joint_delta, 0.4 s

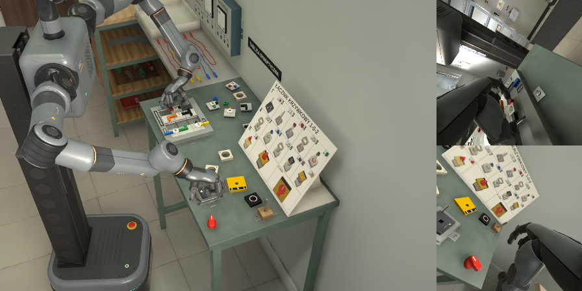R joints 40 101 -75 121 17 -34 66, 541 -402 142, 17 -31 -93, 97 22 10, 39, tips 17 8 116, 27 84 117, 6 44 75, -13 40 67. L joints 76 71 -124 91 -24 59 7, 408 216 30, 14 -40 -91, 88 47 -7, 31, tips 17 -14 109, 27 -79 110, 6 -44 72, -13 -40 65. Torso joints 769. Camera 539 -1415 1292, 2 74 -67, 100 -4 -1

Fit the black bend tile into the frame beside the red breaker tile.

R500499500499501500499499t500500500i500500500m500500499r500500500 L517526524492548498569480t501486499i499516499m500501503r500500502
